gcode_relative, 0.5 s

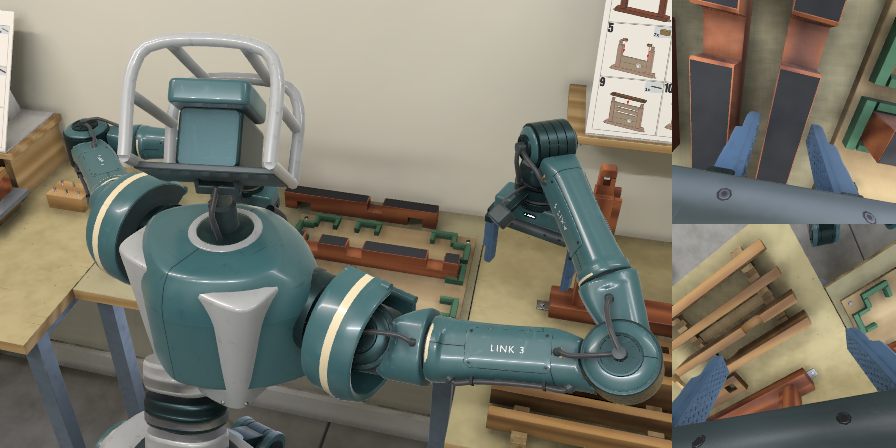R 310 -333 234, 0 0 -100, 0 100 0, 110. L 334 249 29, -1 0 -100, 33 -94 -1, 44. Base. Camera -558 -625 948, 65 48 -58, 58 -81 -2

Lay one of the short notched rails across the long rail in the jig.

T2 G91 G1 X-0.2 Y-0.2 Z-7.5
